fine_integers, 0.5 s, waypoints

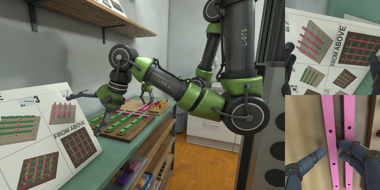R 528 -383 39, 0 0 -100, -100 0 0, 23, tips 0 -21 146, 12 19 147, -12 19 147. L 471 301 167, 81 17 -56, -55 -12 -83, 126, tips 0 75 145, 12 -74 147, -12 -74 147. Base. Camera 101 659 336, 40 -89 -21, -91 -41 0
52808,-38276,3854,22226,-22168,-39,2252,0,-2062,14594,1151,1907,14703,-1152,1894,14702,47094,30141,16670,-17677,14347,-7587,12610,0,7519,14543,1151,-7406,14654,-1152,-7406,14654,0,0,0

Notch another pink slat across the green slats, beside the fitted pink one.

54493,-38227,3803,22232,-22165,-31,2210,0,-2054,14598,1151,1918,14698,-1152,1905,14697,47099,30151,16667,-17681,14348,-7588,12610,0,7519,14542,1151,-7410,14652,-1152,-7410,14652,-5,-23,-3
